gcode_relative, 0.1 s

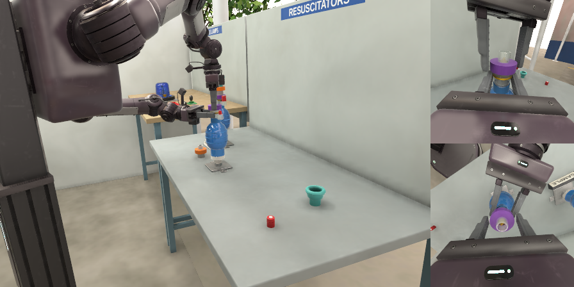R 579 52 976, 0 -1 -100, 71 71 0, 61. L 578 53 942, 37 -93 0, -93 -37 0, 39. Base. Camera -222 -836 1172, 64 72 -28, 73 -68 -6

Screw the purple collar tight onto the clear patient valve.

T1 G91 G1 X-0.6 Y-0.5 Z0.2 A-0.1 B0.1 C0.3 S56.5
T2 G91 G1 X0.0 Y0.0 Z0.0 A0.0 B0.0 C0.0 S29.7
